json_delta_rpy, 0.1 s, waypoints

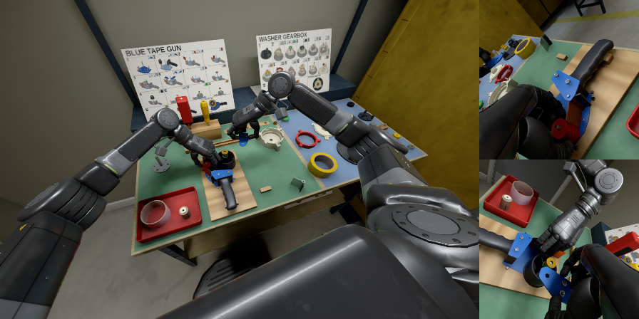R 462 -209 156, 0 1 -100, 32 95 1, 18, tips 17 23 106, 17 69 108, 6 45 64, -10 42 58, -22 41 52. L 471 -58 60, -2 -1 -100, 46 89 -2, 38, tips 15 -20 124, 23 -74 126, 7 -73 125, -10 -39 63, -21 -39 57. Base. Head -22 51. Camera 68 -31 577, 58 -24 -78, -38 -93 0

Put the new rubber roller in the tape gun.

{"right": {"position": {"x": -0.6, "y": -0.4, "z": 0.3}, "grip": 0.15, "thumb": {"thumb_x": 0.4, "thumb_y": 1.5, "thumb_z": -0.9}, "index": {"index_x": 0.7, "index_y": -4.6, "index_z": -1.5}, "middle": {"middle_x": 0.0, "middle_y": 0.1, "middle_z": 0.0}, "ring": {"ring_x": -0.1, "ring_y": -0.6, "ring_z": 0.7}, "little": {"little_x": 0.3, "little_y": 0.0, "little_z": -0.1}}, "left": {"position": {"x": 0.0, "y": -0.1, "z": 0.0}, "thumb": {"thumb_x": 0.0, "thumb_y": 0.2, "thumb_z": 0.0}, "index": {"index_x": 0.4, "index_y": -0.5, "index_z": 0.0}, "middle": {"middle_x": 0.0, "middle_y": 0.2, "middle_z": 0.0}, "ring": {"ring_x": -0.1, "ring_y": 0.0, "ring_z": 1.3}, "little": {"little_x": 0.5, "little_y": 0.4, "little_z": 2.4}}, "base": {"forward": 0.0, "left": 0.2, "turn_left": 0.0}}
